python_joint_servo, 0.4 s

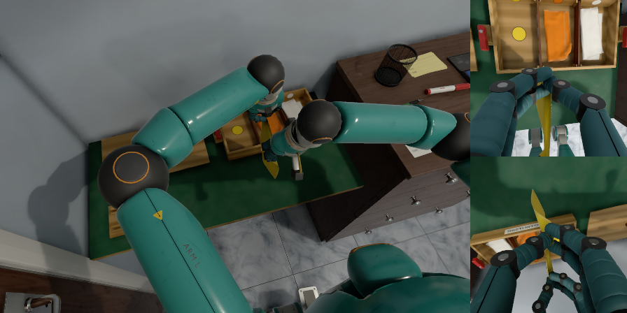R joints 91 17 -56 92 64 -98 -3, 451 114 213, 31 14 -94, 0 99 15, 0, tips 0 -4 146, 12 4 148, -12 5 147. L joints 103 54 -86 90 -89 66 -29, 576 116 215, 32 -12 -94, 1 -99 13, 0, tips 0 2 146, 12 -4 147, -12 -5 147. Torso joints 480. Base. Camera 130 255 814, 48 -6 -87, -17 -99 -3
right.servo_j([1.580, 0.291, -0.984, 1.598, 1.112, -1.702, -0.051])
right.gripper.move(0.000)
right.move_thumb(0.000, -0.004, 0.146)
right.move_index(0.012, 0.004, 0.148)
right.move_middle(-0.012, 0.005, 0.147)
left.servo_j([1.804, 0.936, -1.503, 1.567, -1.554, 1.160, -0.501])
left.gripper.move(0.000)
left.move_thumb(0.000, 0.002, 0.146)
left.move_index(0.012, -0.004, 0.147)
left.move_middle(-0.012, -0.005, 0.147)
torso.move(0.480)
base.move(0.000, 0.000, 0.000)

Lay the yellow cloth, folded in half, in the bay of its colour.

right.servo_j([1.581, 0.292, -0.983, 1.605, 1.110, -1.708, -0.037])
right.move_thumb(0.000, 0.010, 0.140)
right.move_index(0.012, -0.008, 0.142)
right.move_middle(-0.012, -0.004, 0.143)
left.servo_j([1.805, 0.937, -1.503, 1.570, -1.556, 1.160, -0.498])
left.move_thumb(0.000, -0.009, 0.140)
left.move_index(0.012, 0.005, 0.143)
left.move_middle(-0.012, 0.004, 0.143)
base.move(0.067, 0.016, 0.045)
